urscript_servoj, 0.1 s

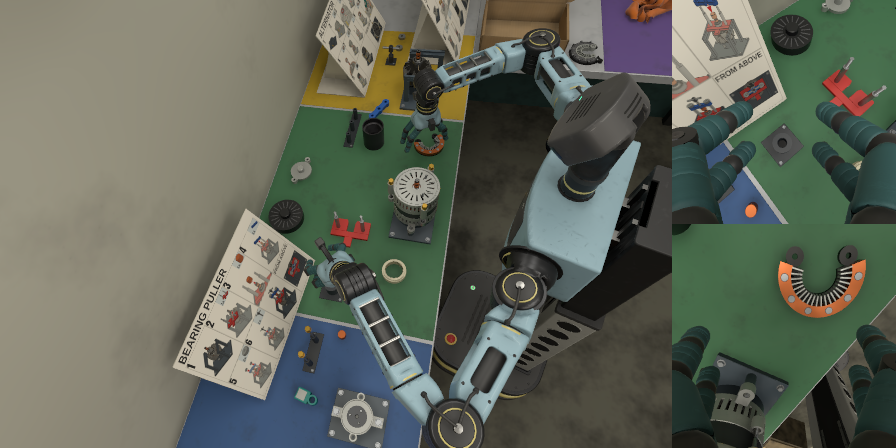R joints 82 59 -87 106 -94 87 2, 460 -247 111, -2 2 -100, -70 -72 0, 112, tips 19 -64 131, 19 64 131, -19 64 131, -19 -64 131. L joints 81 91 -75 126 -95 53 -78, 494 298 236, 61 -28 -74, -42 -91 0, 47, tips 19 32 131, 19 -32 131, -19 -32 131, -19 32 131. Torso joints 705. Base. Camera 168 585 1198, 32 -36 -88, -87 -48 -12
servoj([1.4289, 1.0233, -1.5179, 1.8506, -1.6364, 1.5230, 0.0281]) # right
rq_move(0) # right
set_thumb([0.019, -0.064, 0.131]) # right
set_index([0.019, 0.064, 0.131]) # right
set_middle([-0.019, 0.064, 0.131]) # right
set_ring([-0.019, -0.064, 0.131]) # right
servoj([1.4159, 1.5921, -1.3172, 2.1984, -1.6547, 0.9244, -1.3553]) # left
rq_move(147) # left
set_thumb([0.019, 0.032, 0.131]) # left
set_index([0.019, -0.032, 0.131]) # left
set_middle([-0.019, -0.032, 0.131]) # left
set_ring([-0.019, 0.032, 0.131]) # left
set_torso([0.705])
set_base([0.000, 0.000, 0.0000])

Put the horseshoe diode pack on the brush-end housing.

servoj([1.3573, 1.1201, -1.5519, 1.8162, -1.7037, 1.4235, -0.1020]) # right
set_index([0.019, 0.064, 0.132]) # right
set_middle([-0.019, 0.064, 0.132]) # right
set_ring([-0.019, -0.064, 0.132]) # right
servoj([1.4159, 1.5912, -1.3171, 2.1979, -1.6558, 0.9250, -1.3544]) # left
set_thumb([0.019, 0.032, 0.132]) # left
